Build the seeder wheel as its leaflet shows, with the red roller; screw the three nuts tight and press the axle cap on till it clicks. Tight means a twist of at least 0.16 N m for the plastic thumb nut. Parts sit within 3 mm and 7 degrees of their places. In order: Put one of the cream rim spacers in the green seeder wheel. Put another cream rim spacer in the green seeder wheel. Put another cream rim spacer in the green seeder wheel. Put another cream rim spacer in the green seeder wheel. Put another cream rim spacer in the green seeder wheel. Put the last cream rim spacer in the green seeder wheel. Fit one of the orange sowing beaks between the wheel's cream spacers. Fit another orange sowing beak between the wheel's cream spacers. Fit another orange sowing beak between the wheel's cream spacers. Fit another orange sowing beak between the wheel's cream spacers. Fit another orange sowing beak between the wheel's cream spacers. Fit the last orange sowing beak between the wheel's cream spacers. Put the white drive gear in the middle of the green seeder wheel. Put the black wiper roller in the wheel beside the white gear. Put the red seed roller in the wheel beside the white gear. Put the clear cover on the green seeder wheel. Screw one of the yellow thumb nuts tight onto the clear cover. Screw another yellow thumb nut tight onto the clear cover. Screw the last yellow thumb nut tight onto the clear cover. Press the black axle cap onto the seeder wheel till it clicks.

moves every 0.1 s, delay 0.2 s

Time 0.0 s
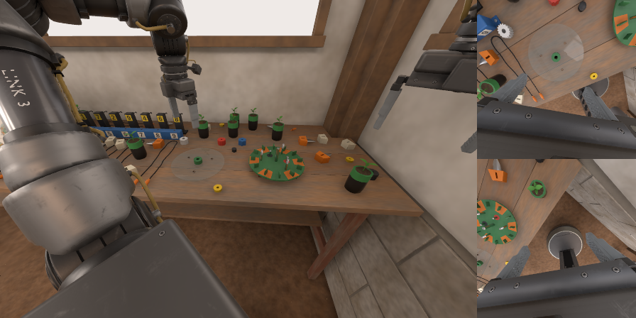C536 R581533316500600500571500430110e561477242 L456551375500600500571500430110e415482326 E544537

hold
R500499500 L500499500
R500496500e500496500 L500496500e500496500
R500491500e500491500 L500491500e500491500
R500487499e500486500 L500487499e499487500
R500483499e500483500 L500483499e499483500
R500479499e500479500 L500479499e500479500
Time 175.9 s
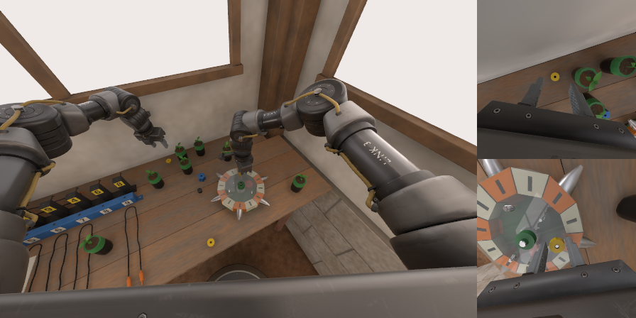C549 R503654358500600500458500591036e548550334 L402640392501597525600500494050e389554319 E497550

R500500500500436500500e500502501
R500500500500436500500e500501501
R500499500500436501500e501498500
R500501499500436500500e499500501
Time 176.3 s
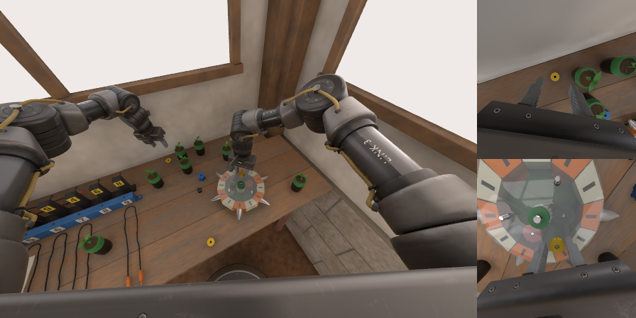C549 R503653358500600500403500525036e548548334 L402639392501597524600500494050e388553318 E497550

R500499500500436500500e500501500
R500500500500436500500e500502500
R500500500500436500500e500499501
R500500500500436501500e500497501
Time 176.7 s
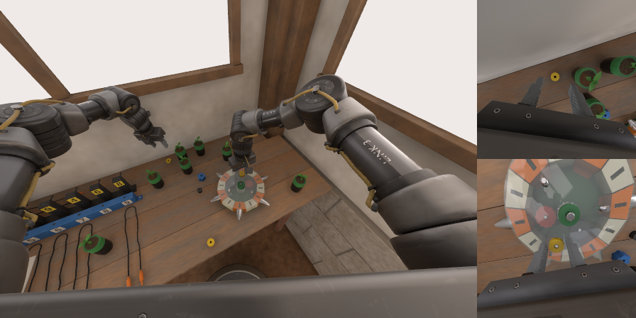C549 R503654358500600500419500442036e547549334 L402640392501597525600500494050e388554318 E497550

R500500500500435500500e500499501
R500499500500435500500e500500501
R500500499500436500500e501503501
R500499500500436500500
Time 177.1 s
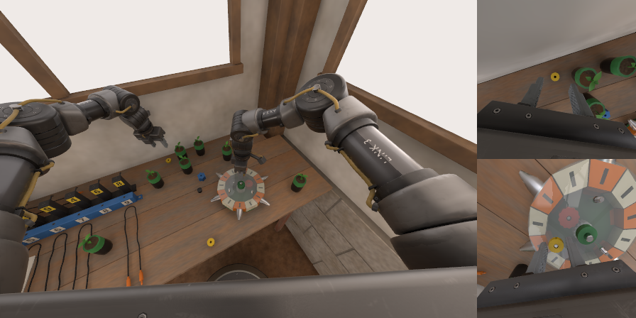C549 R503653358500600500493500400036e547547334 L402639392501597525600500494050e388553318 E497550

R501501500500439500500
R500500500500459500500
hold
R500499500500497500500
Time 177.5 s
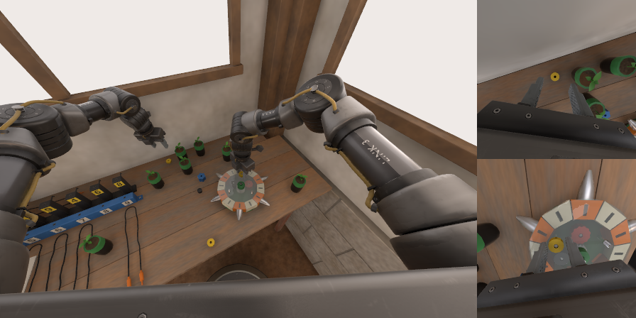C549 R503654358500600500571500430036e546547334 L402640392501597524600500494050e388554318 E497550

hold
hold
R501500500500510500464
R500500500500522501500
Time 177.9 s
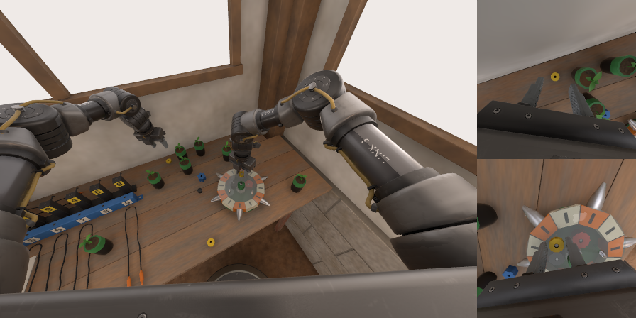C549 R503654359500600500581500442036e545546333 L402640392501597524600500494050e389554318 E497550

R500500500500540501500
R500500500500554500500
R500500500500563500500
R500500500500564500500
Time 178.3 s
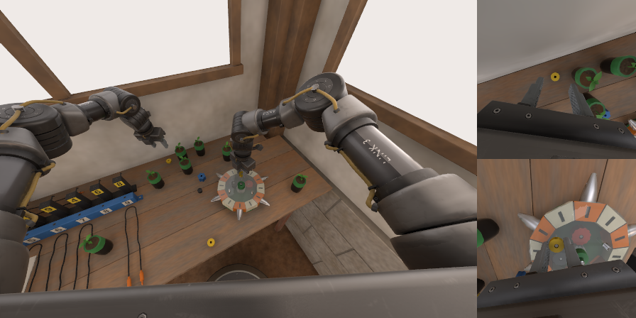C549 R503654359500600500562500422028e548548334 L402640392501597524600500494050e389554318 E497550

R500500500500564500500
R500500500500564500500
R500500500500564501500
R500500500500564500500
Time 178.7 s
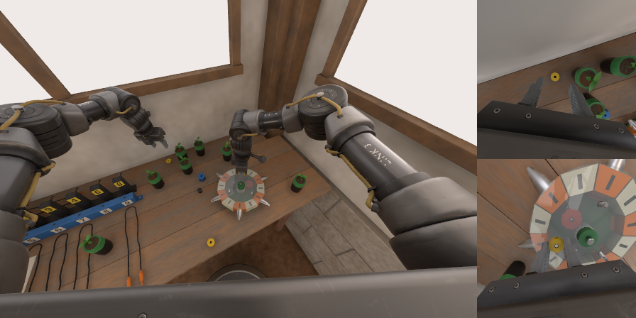C549 R503654359500600500481500402028e551554334 L402640392501597525600500494050e389554318 E497550

R500500500500564500500e503510499
R500500500500564500500e500503500
R500500500500564500500e500500500
R500500500500564500500e500500500
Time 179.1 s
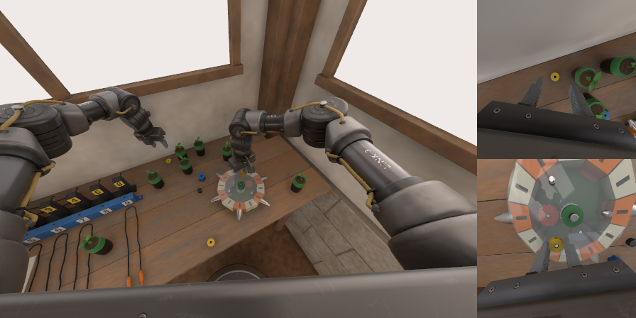C549 R503654359500600500412500452028e553560334 L402640392501597525600500494050e388554318 E497550

R500500500500564500500e500500500
R500500500500564500500e500500500
R500500500500564500500e500500500
R500500500500564500500e499498500
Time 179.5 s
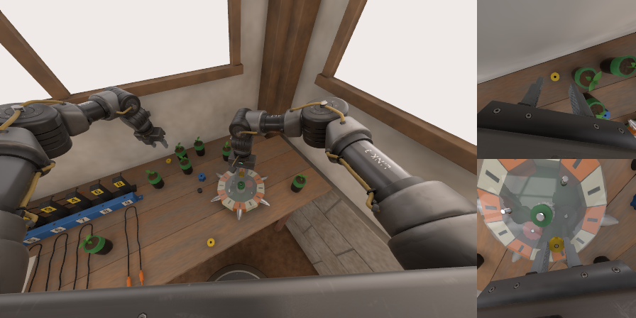C549 R503654359500600500407500536028e553560334 L402640392501597525600500494050e389554319 E497550

R500500500500564500500e500501500
R500500500500564500500e500501500
R500500500500564500500e500500500
R500500500500564500500e499499500
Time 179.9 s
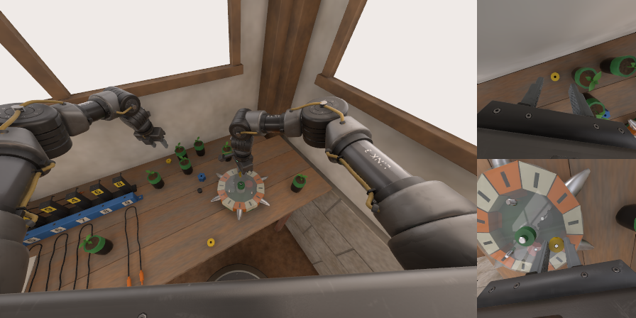C549 R503654359500600500468500595028e553560334 L402640392501597525600500494050e389554319 E497550

R500500500500564500500e500501500
R500500500500564500500e500499500
R500500500500564500500
R500500500500560500500e502508499
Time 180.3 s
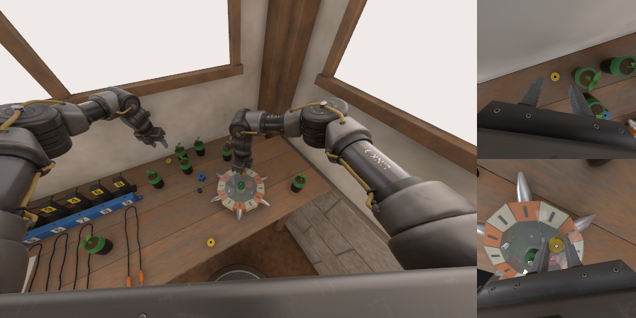C549 R503654359500600500552500585028e553561334 L402640392501597525600500494050e389554319 E497550

R500500500500541500500
R500500500500517500500
hold
hold
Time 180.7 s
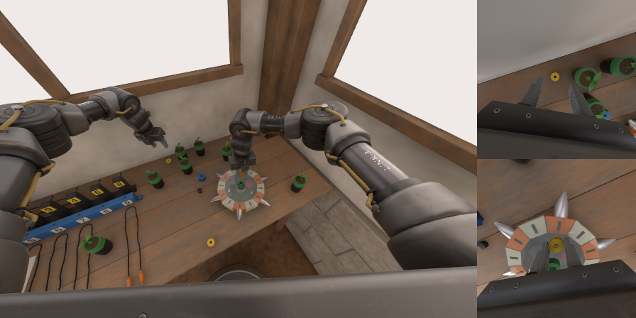C549 R503654358500600500597500526028e553563334 L402640392501597525600500494050e388554318 E497550

R500500500500490500510
R500500500500478500508
R500500500500460500500
R500500500500447500500e497487501
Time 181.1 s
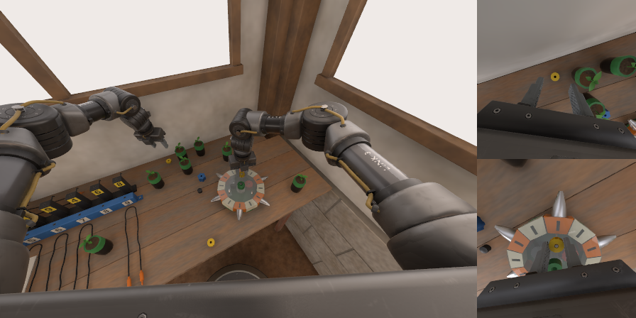C549 R503654359500600500596500526029e553563334 L402640392501597524600500494050e389554319 E497550

R500500500500438500500
R500500500500436500500e493483501
R500499499500436500500
R500499499500436500500
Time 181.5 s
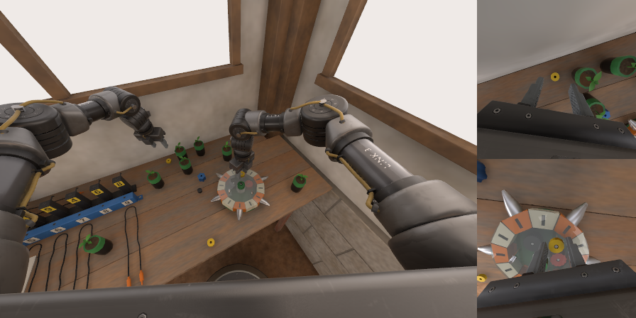C549 R503654359500600500560500580036e552558334 L402640392501597525600500494050e389554318 E497550

R500500500500436500500e491483500
R500500500500436500500
R500500500500436500500e494488500
R501499500500436500500e499496501
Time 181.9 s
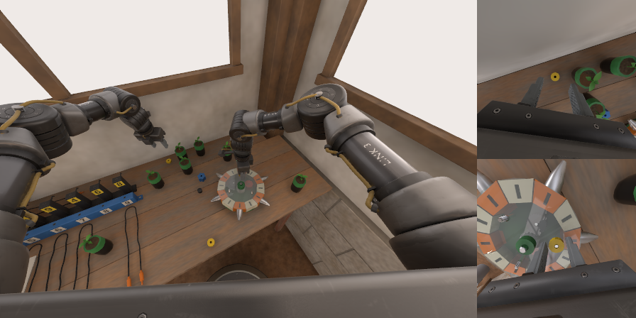C549 R503654359500600500478500597036e549552334 L402640392501597525600500494050e388554319 E497550

R501500500500436500500e501501501
R500499500500436501500e501498501
R500501499500436500500e499500501
R500499500500436500500e500500501
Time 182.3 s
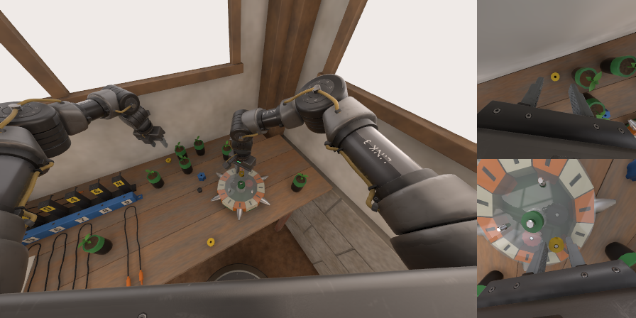C549 R503653359500600500416500555036e548548334 L402639392501597525600500494050e389553318 E497550

R500500500500437500500e500501501
R500500500500436500500e500500501
R500500500500436500500e500502500
R500500500500435500500e500500501
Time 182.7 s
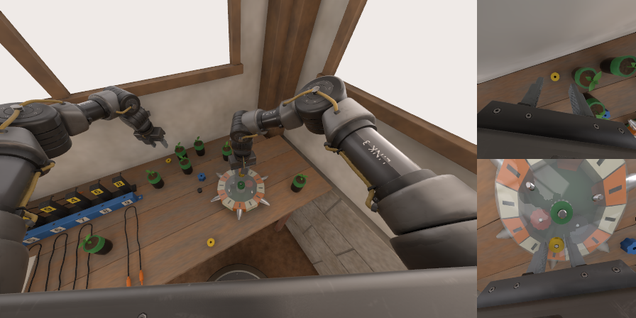C549 R503654359500600500408500461036e548549334 L402640392501597524600500494050e389554318 E497550

R500499500500436501500e501497501
R501500499500436500500e501500501
R500499500500437500500e500500500
R500501499500436500500e500502501
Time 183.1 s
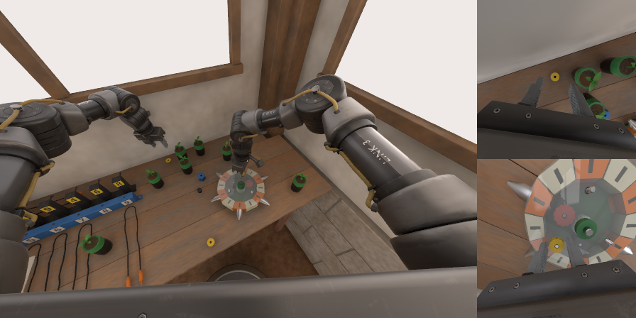C549 R503654359500600500472500404036e547548334 L402639392501597524600500494050e388553318 E497550

R500500500500436500500e499499501
R500499500500440500500
R500499500500460500500
R500500500500482500500
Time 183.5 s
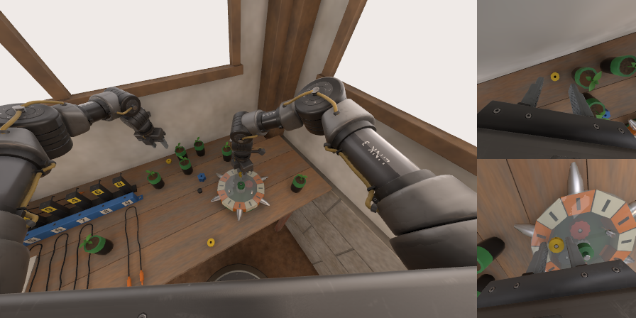C549 R503655359500600500555500416036e547549334 L402640392501597524600500494050e389554319 E497550

hold
R501500500
hold
R501500500500506500464
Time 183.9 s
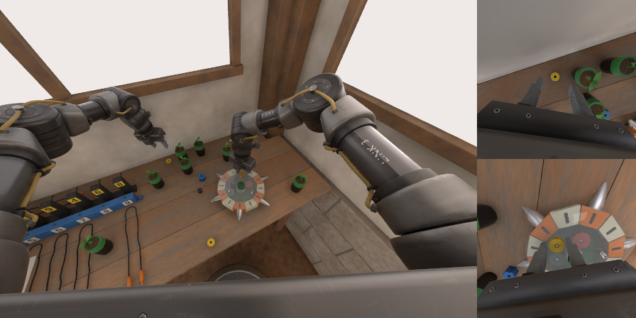C549 R503655359500600500581500441036e546547334 L402640392501597525600500494050e389554319 E497550

R500499500500515500500
R500500500500530500500
R500500500500547500500
R500500500500559500500
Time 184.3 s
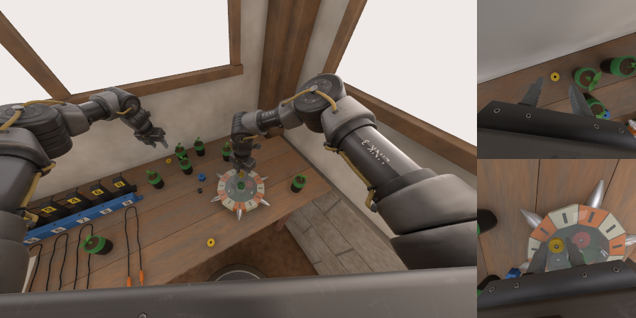C549 R503654359500600500575500434034e547548334 L402640392501597525600500494050e389554319 E497550

R500500500500564501500
R500500500500565501500
R500500500500564500500
R500500500500565500500
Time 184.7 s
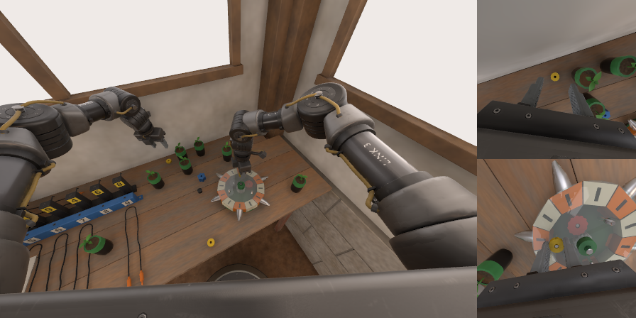C549 R503654358500600500513500401026e550553334 L402640392501597524600500494050e389554318 E497550

R500500500500564500500
R500500500500565500500e504509499
R500500500500564500500e500501500
R500500500500565500500e500499500
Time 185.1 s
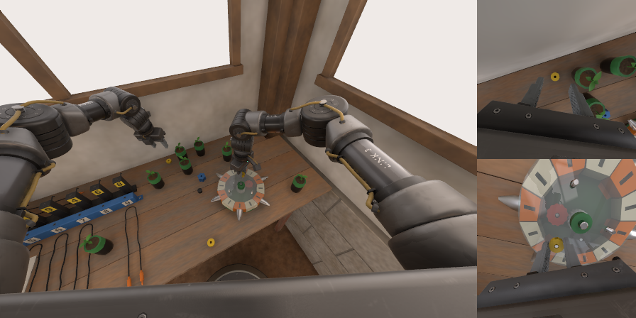C549 R503654358500600500432500427026e553560334 L402640392501597525600500494050e389554319 E497550

R500500500500565500500e500500500
R500500500500565500500e500501500
R500500500500565500500e499501500
R501500500500565500500e501501500
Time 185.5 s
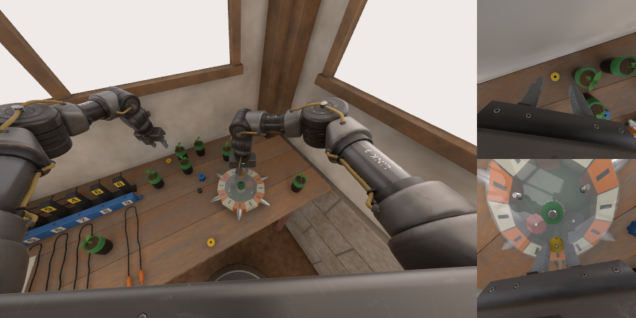C549 R503654359500600500400500494026e553561334 L402640392501597525600500494050e389554319 E497550

R501500500500565500500e498499501
R501500500500556500500
R501500500500540500500e500501500
R501500500500528500500e500499500
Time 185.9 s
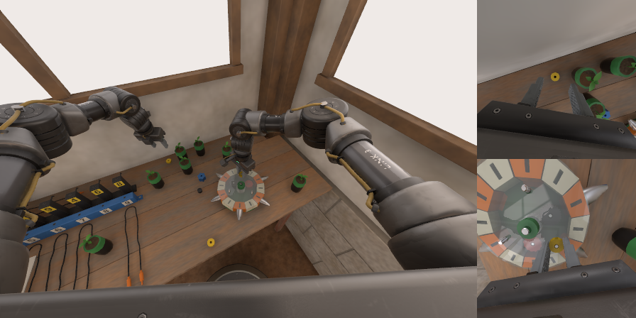C549 R503654358500600500441500580026e553561334 L402640392501597524600500494050e389554318 E497550

R501500500500522500500e498496501
R501500500500521500500
R501500500500521500500
R501500500500530500500e500500500
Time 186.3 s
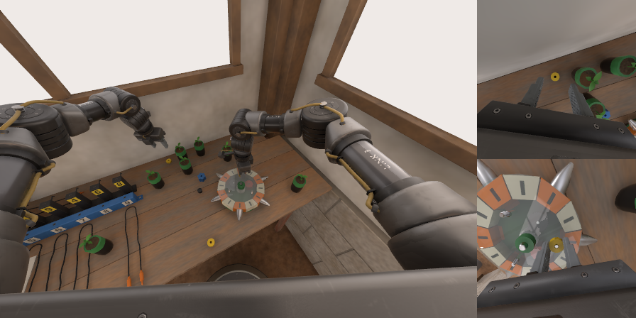C549 R503654359500600500483500599026e553561334 L402640392501597524600500494050e389554319 E497550

R501500500500545500500e500498500
R501500500500558500500e498499501
R501500500500564500500e501501500
R501500500500565500500e500503500
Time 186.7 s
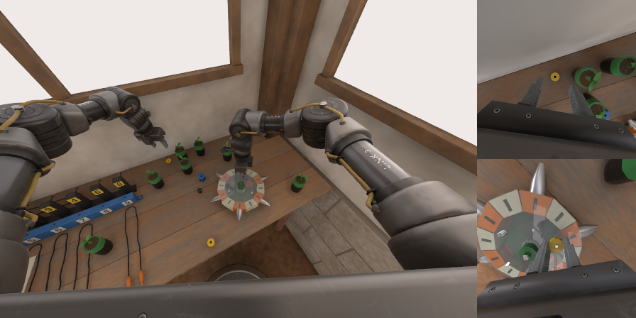C549 R503654359500600500525500597026e553561334 L402640392501597525600500494050e389554318 E497550

R501500500500564500500
R501500500500551500500
R501500499500528500500
hold
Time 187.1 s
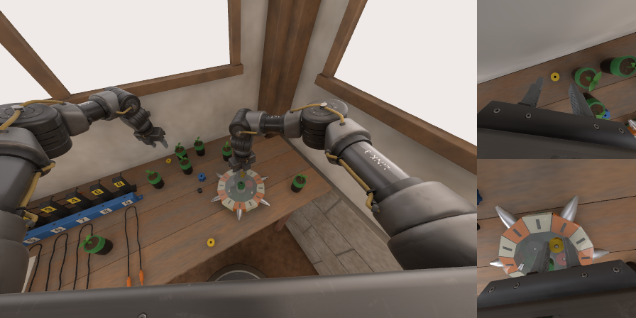C549 R503654359500600500590500543026e553562334 L402640392501597525600500494050e389554318 E497550

hold
hold
R500500499500490500510
R500501499500478500500
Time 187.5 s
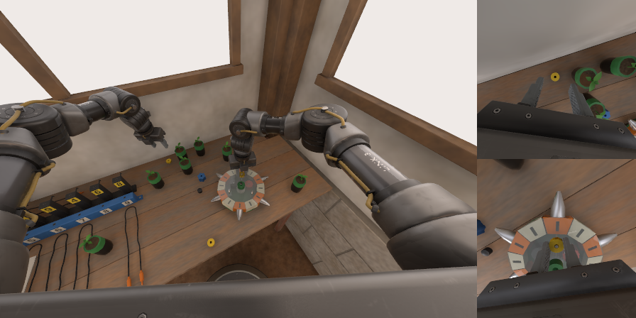C549 R503654359500600500598500520026e554564333 L402640392501597524600500494050e389554318 E497550

R500501499500460500500e498489501
R500500500500445500500
R500499500500436500500
R499499500500434500500e493481501
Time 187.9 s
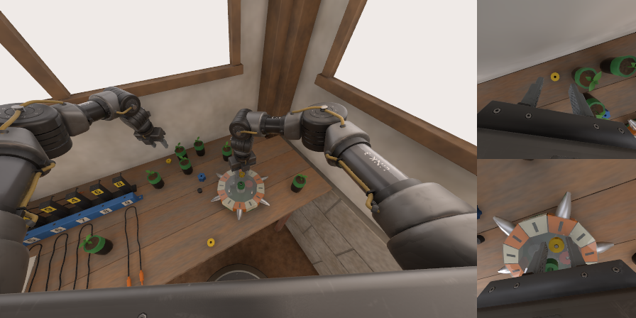C549 R503655358500600500589500545036e553563334 L402640392501597524600500494050e388554318 E497550

R500500499500435500500
R500499500500435500500
R501499500500435500500
R500499500500434500500
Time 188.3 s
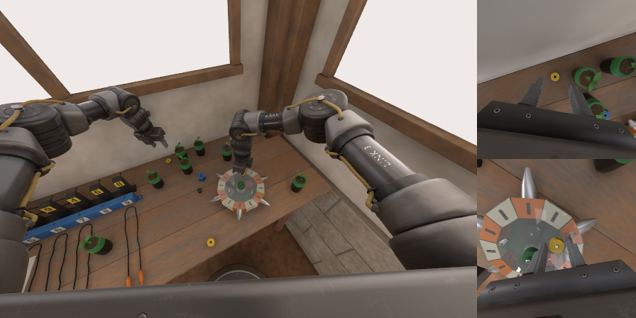C549 R503654358500600500522500598036e551555334 L402640392501597525600500494050e388554318 E497550

R500500499500435500500
R500500500500436500500e496494500
R500500500500435500500e499500501
R500500500500435500500e500501500
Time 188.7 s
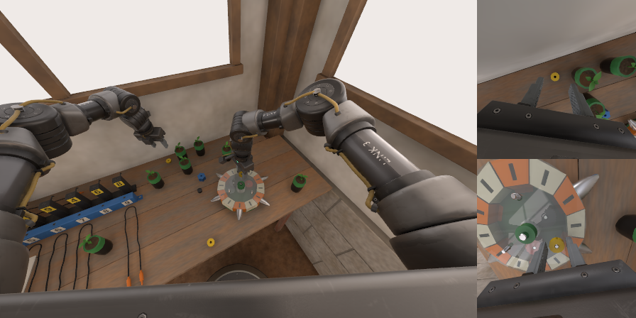C549 R503654358500600500447500585036e548550334 L402640392501597525600500494050e388554318 E497550

R501500500500434500500e499498501
R500500500500435500500e500499501
R499499500500435500500e501501501
R500500499500435500500e500500501
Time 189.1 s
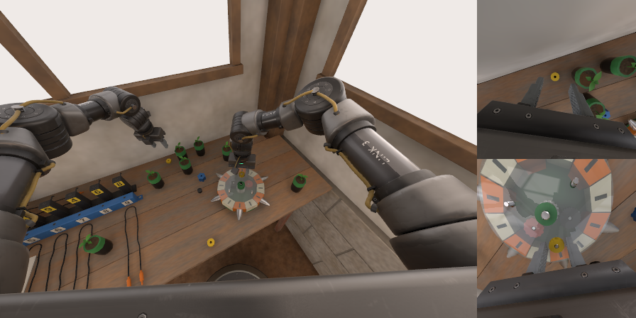C549 R503655359500600500400500501036e547549334 L402640392501597524600500494050e388554318 E497550

R500499500500435500500e500498501
R501500500500435500500e500500500
R500501499500434501500e502500501
R500498501500439501500e502498501
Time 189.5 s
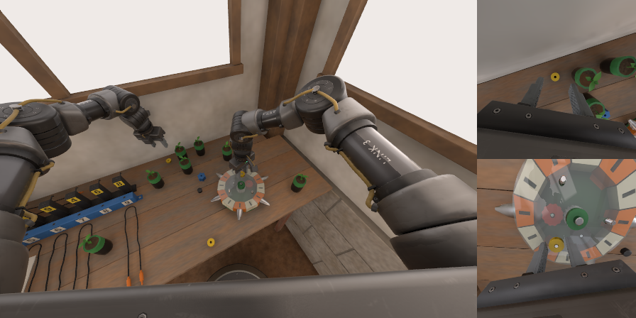C549 R503654359500600500436500423036e547549334 L402639392501597525600500494050e389553318 E497550

R500501499500459500500
hold
R500501499500497500500
hold
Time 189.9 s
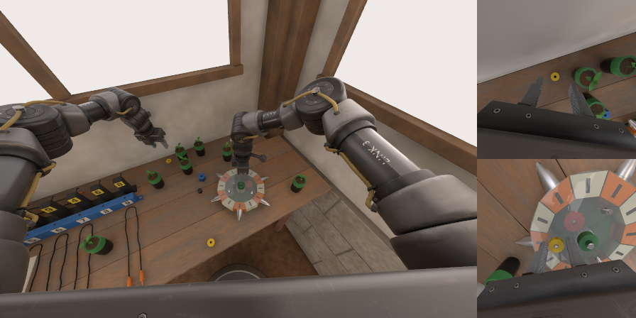C549 R503655359500600500509500400036e548550334 L402641392501597524600500494050e389554318 E497550

hold
R500499501500510500464
R500499501500522500500
R500500500500537500500
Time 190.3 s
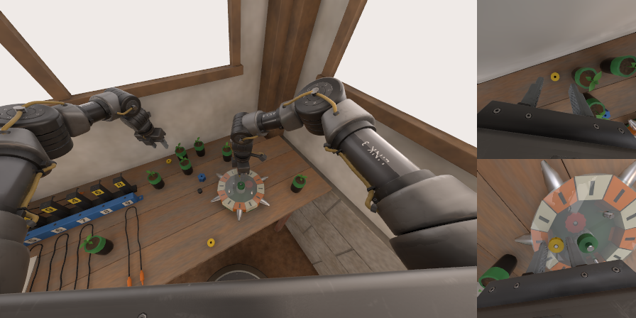C549 R503655358500600500511500401036e547550334 L402641392501597524600500494050e389554319 E497550

R501500500500550500500
R501500500500557500500
R501500500500558500500
R501500500500559500500
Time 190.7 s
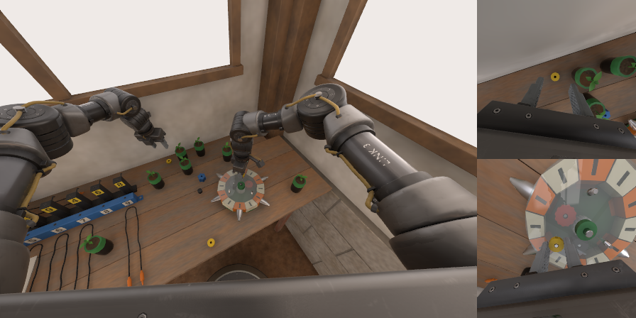C549 R503655359500600500458500409028e550553334 L402641392501597524600500494050e389554318 E497550

R500500500500558500500
R500500500500558500500
R500500500500558500500e503508499
R500500500500559500500e500502500
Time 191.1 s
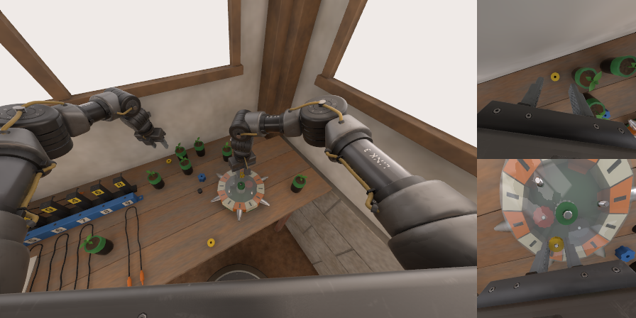C549 R503655359500600500406500467028e552559334 L402641392501597524600500494050e389554318 E497550

R500500500500559500500e500500500
R500500500500559500500e499500500
R500500500500558500500e501501499
R500500500500558500500e499500500
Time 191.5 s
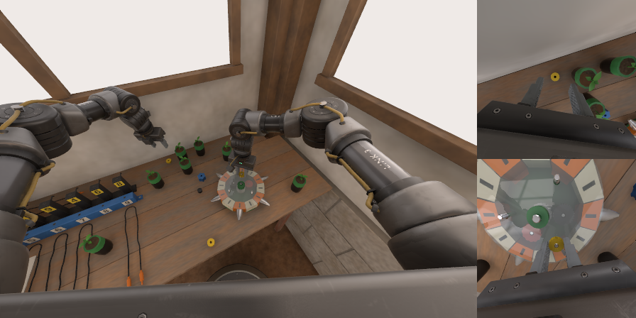C549 R503654359500600500411500545028e553561334 L402640392501597525600500494050e389554319 E497550

R500500500500556501500e501502501
R500500500500547500500e500499500
R499500500500536500500
R499500500500529500500e501501499
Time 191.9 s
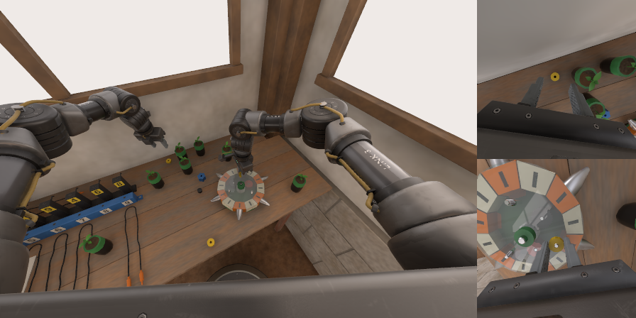C549 R503654359500600500467500594028e553561334 L402640392501597525600500494050e389554319 E497550

R499500500500527501500e502499500
R500500500500527501500e501496501
R500500500500527500500
R500500500500528500500
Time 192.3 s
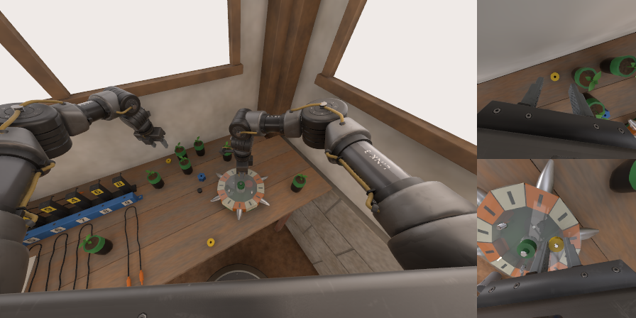C549 R503654359500600500507500600028e552561334 L402640392501597525600500494050e388554319 E497550

R499500500500528500500e499500500
R500500501500527500500
R500500501500527500500e499498500
R500500501500527500500e500498500
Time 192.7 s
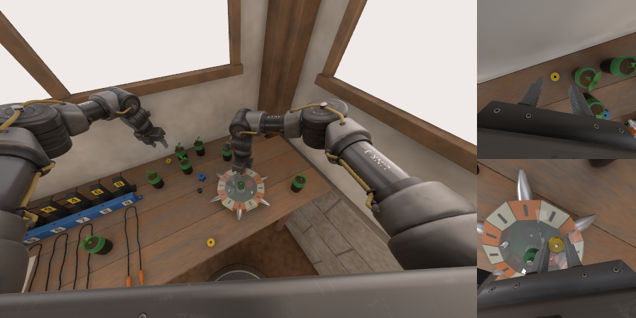C549 R503654359500600500544500590028e553561334 L402640392501597525600500494050e388554318 E497550

R500500501500526500500
R500500500500495500500
hold
hold
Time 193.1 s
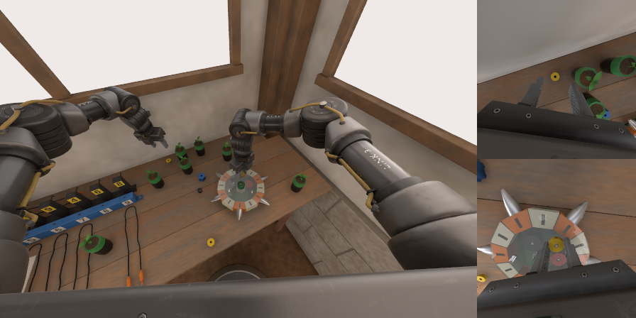C549 R503654359500600500571500571028e552561334 L402640392501597525600500494050e389554319 E497550

hold
hold
R501500500500504500500
R501500500500508500500
R500500500500509500500
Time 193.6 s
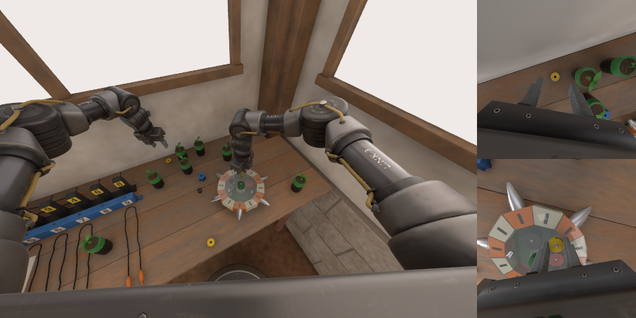C549 R503654359500600500560500580027e552560334 L402640392501597525600500494050e389554318 E497550

R500500500500508500500
R500500500500506500500
hold
hold
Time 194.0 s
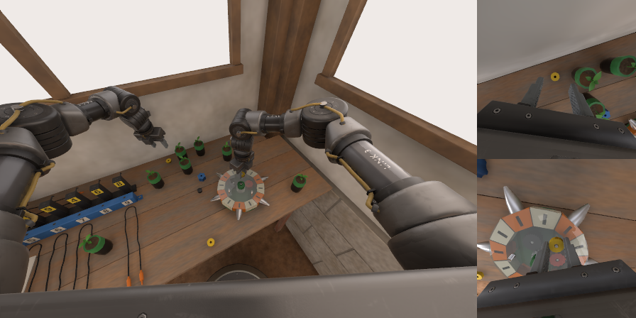C549 R503654359500600500567500574027e553561334 L402640392501597525600500494050e388554319 E497550

R500500500500501500523
hold
hold
hold
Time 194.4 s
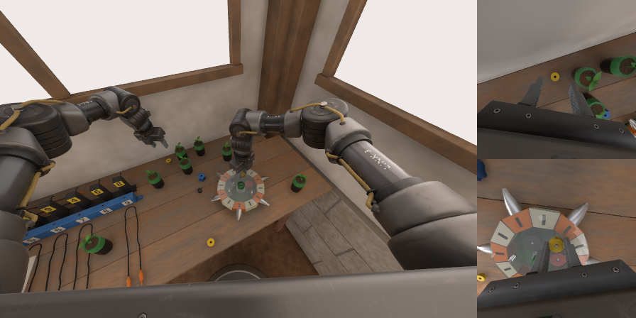C549 R503654359500600500568500573027e553561334 L402640392501597525600500494050e388554319 E497550

hold
hold
R500498500 L500501500
R500490500500499500500 L500509500
R502478500501498500500e504478503 L501519499
